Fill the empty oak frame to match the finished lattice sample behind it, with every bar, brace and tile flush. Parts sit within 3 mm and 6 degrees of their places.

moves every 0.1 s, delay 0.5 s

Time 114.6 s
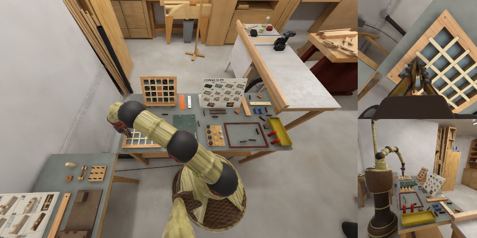C560 R393745349500600499570501572007e457601309

hold
R501499499
hold
hold
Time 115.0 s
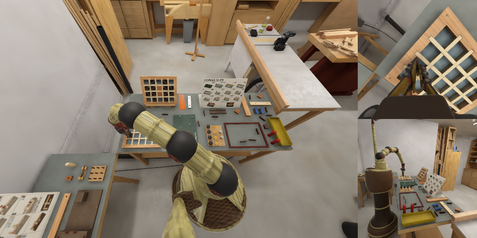C560 R393748349500600499570501572007e457603310

R501498499500501500510
R501498499500501500507
R501498499500500500500
hold
hold
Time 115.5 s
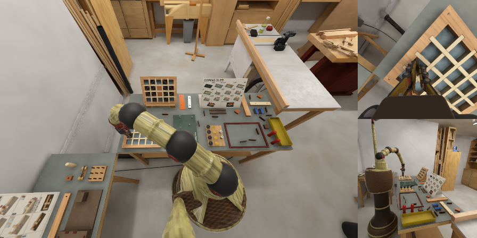C560 R393749349500600499570501572007e456604310

hold
hold
hold
R506492500
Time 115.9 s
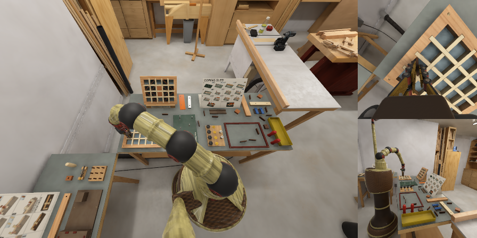C560 R393749349500600499570501572013e456604310

R512485500500501500503
R525480501500502500500
R539481501500503500500
R551483503500504500500
R556484503500504500500
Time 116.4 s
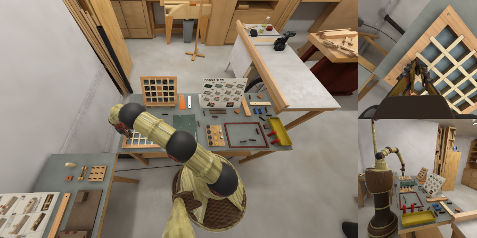C560 R393748349500600499570501572014e457604310

R558484503500505499500
R558484503500505499500
R558484503500505499500
R558484503500504499500
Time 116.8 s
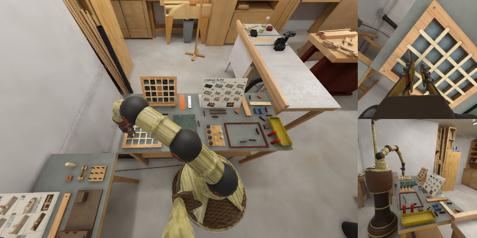C560 R407742350499600499573501569017e464591311

R558484503500504499500
R558484503500505499500
R558485503500505499500
R558485503500504499500
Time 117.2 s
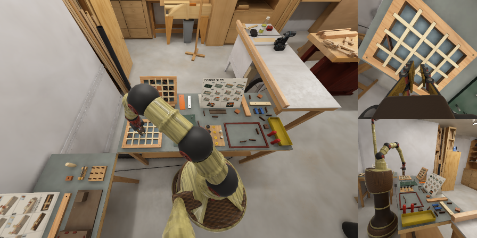C560 R429736351499600499577501564017e475579313

R559488503500504499500
R559491503500505499500
R560495503500505499500
R560498503500505499500
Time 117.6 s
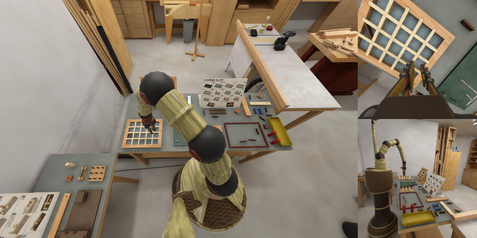C560 R455730352499600500581501558017e488569314

R560499503500505499500
R560499504500505499500
R560498504500505499500
R561499503500504499500
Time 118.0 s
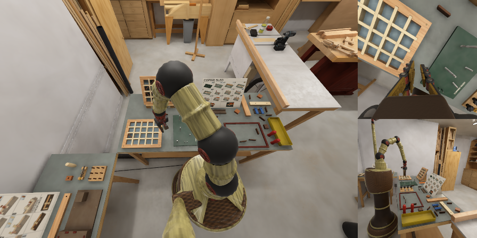C560 R475727354499600500584501554017e501563316

R560498504500504499500
R560499503500505499500
R560499504500505499500
R561499504500505499500
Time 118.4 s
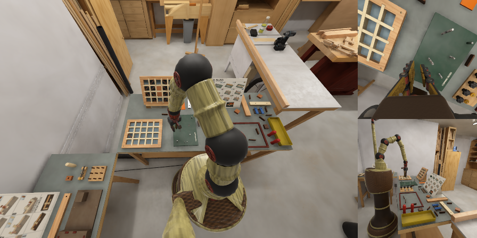C560 R501727355499600499588501547017e515560319

R561499504500505498500
R561499503500505498500
R560499503501505499500
R560499504501505499500
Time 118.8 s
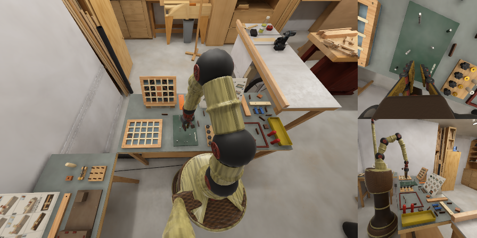C560 R522727356499600499591502542017e530559322

R560499504500505498500
R561499504500504498500
R561498504500504499500
R560498503500505499500
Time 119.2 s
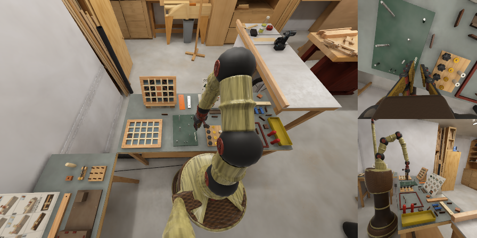C560 R545727357499600499593502536017e545559323

R560498504500505498500
R559499504500505498500
R560499504500505498500
R559498503500505499500
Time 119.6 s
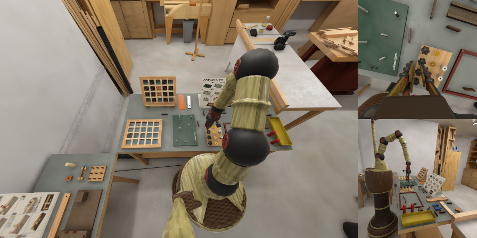C560 R572727359498600500596502529017e560560322

R560498503500505499500
R560498504500504499500
R559499504500504498500
R559498504500505498500
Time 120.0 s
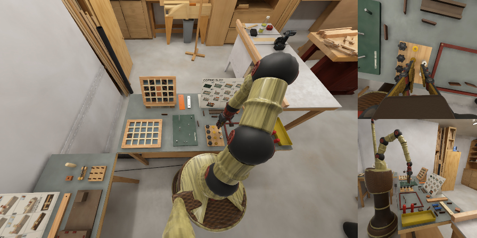C560 R592727360499600500597501523017e574562321

R559498504500505499500
R559498503500505499500
R559499503500505499500
R558501503500505498500
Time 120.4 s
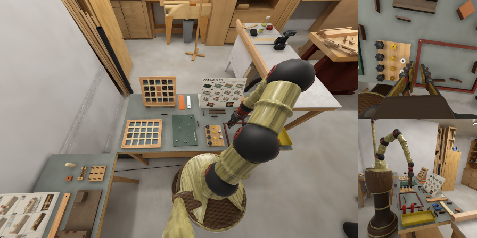C560 R615727361499600500599501517017e587567319

R557506503500504499500
R556512502500504499500
R554516502501505499500
R551518502501504498500
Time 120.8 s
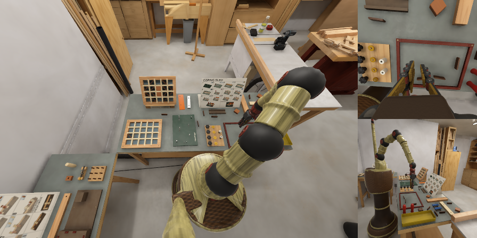C560 R639727363499600500600501510017e599573317

R544515502501504498500
R535513502
R525508502500502499500
R517506500500502499500
